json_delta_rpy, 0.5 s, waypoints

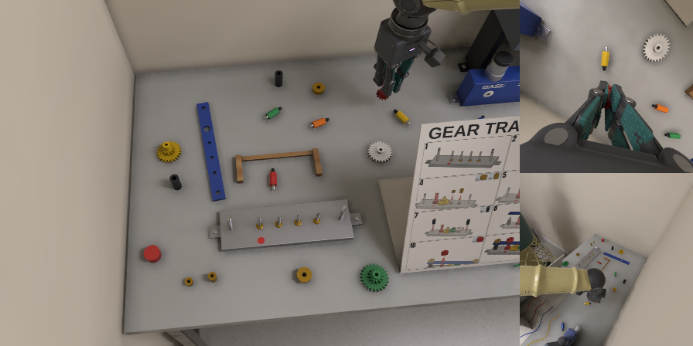R 875 -205 81, 0 -1 -100, -13 99 -1, 8. Camera 392 236 829, 44 -14 -89, -34 -94 -2

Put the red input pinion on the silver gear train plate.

{"arm": {"position": {"x": -75.7, "y": 144.0, "z": 22.4}, "rotation": {"roll": 0.1, "pitch": 0.4, "yaw": 31.8}, "grip": 0.00}}
